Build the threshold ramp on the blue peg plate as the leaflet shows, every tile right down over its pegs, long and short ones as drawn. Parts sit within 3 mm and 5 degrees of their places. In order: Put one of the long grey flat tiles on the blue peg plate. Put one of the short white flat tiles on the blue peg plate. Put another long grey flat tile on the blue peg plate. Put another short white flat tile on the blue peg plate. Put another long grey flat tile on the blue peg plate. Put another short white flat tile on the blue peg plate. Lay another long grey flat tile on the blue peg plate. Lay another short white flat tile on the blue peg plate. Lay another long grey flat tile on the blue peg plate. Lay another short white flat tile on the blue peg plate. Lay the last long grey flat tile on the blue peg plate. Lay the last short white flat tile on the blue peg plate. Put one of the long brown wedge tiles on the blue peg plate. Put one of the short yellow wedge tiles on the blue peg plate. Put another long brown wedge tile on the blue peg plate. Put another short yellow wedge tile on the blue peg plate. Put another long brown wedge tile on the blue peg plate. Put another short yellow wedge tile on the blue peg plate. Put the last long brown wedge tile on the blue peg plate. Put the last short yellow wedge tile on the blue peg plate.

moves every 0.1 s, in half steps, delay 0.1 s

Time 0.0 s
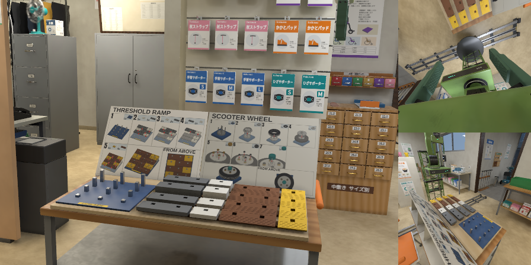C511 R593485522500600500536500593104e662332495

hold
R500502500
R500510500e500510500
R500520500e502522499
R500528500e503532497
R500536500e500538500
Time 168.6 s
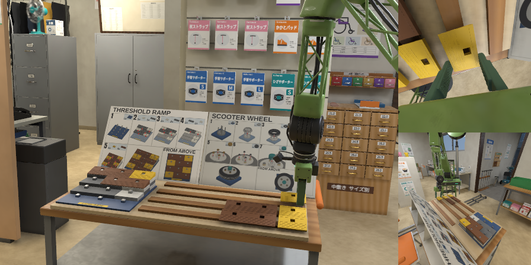C511 R583608554505598520522479595056e592432525

R484466503
R483466504
R471472505
R461478506
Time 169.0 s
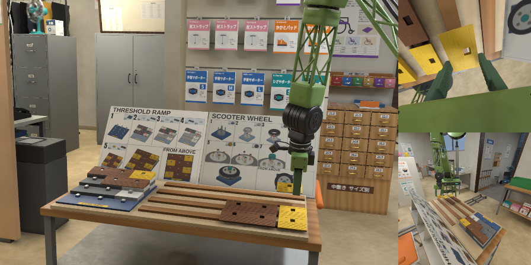C511 R579601554505598520522479595056e593427519

R457482507
R455482508
R433486513
R411492517
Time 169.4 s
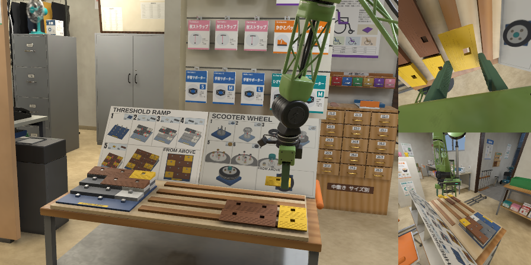C511 R567597556505598520522479595056e589426515

R400496519
R397498519501500502500
R394500518
R394500518
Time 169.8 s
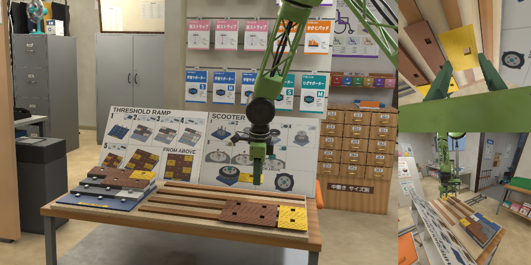C511 R544597561505598520522479595056e578431512

R395502520
R395500520
R394500518
R394500518
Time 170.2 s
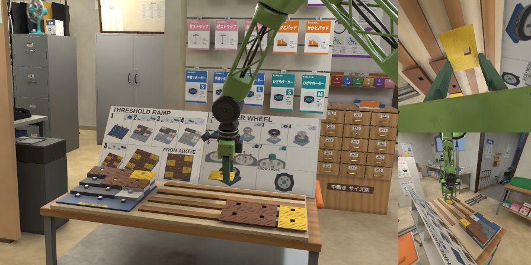C511 R521597565505598520522479595056e566438511

R395502520
R395500520
R394500518
R395500520
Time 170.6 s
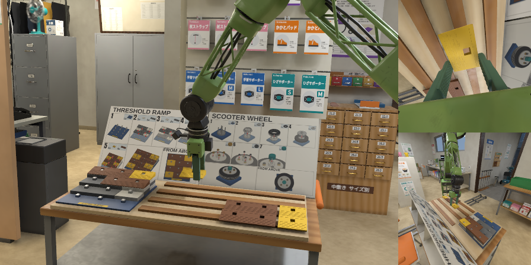C511 R497597569505598520522479595056e555448511

R395502520
R394502518
R395500520
R395500520
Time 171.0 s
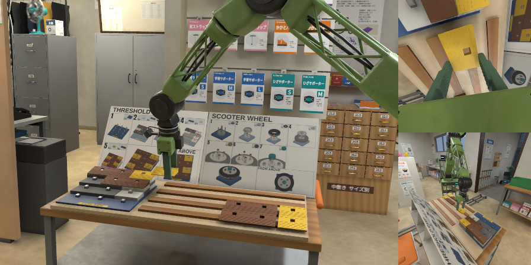C511 R473597573505598520522479595056e543460511

R395502520
R394502518
R394500518
R395500520
